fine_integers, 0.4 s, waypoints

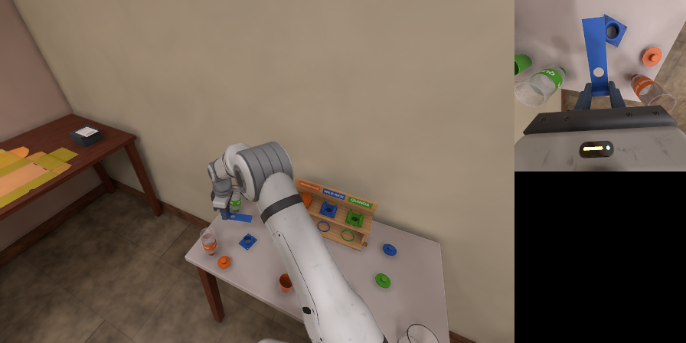R 577 403 122, 0 0 -100, -100 -1 1, 30. Base. Camera 7 166 856, 75 14 -65, 19 -98 0
57656,40344,12150,22287,-22063,-24,2999,0,0,0

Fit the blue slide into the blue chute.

58654,27106,17739,26507,-16586,148,2592,-1,0,-2
